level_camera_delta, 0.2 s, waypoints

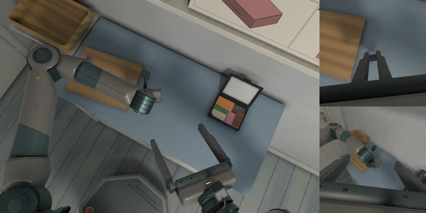R 51 635 88, -37 45 81, 93 17 33, 128. L -59 985 334, -2 90 44, 100 1 3, 20. Base. Camera 1045, 0 97 26, 100 0 0

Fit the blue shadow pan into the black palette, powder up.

R499500500500500500500 L568498488500512499490 B500500500
